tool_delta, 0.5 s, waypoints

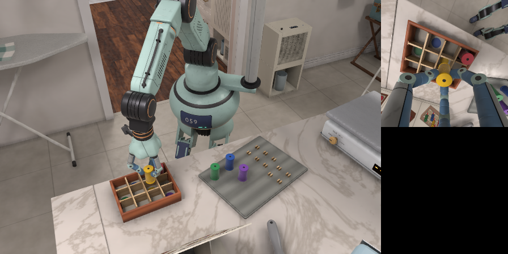R -145 771 691, 0 100 0, 96 0 29, 25, tips 0 -21 146, 18 11 145, -17 10 146. Base. Camera 882, -1 65 76, 100 2 0

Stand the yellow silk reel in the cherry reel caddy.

R500499507500501500485t500520490i475485484m524485485 B500500500
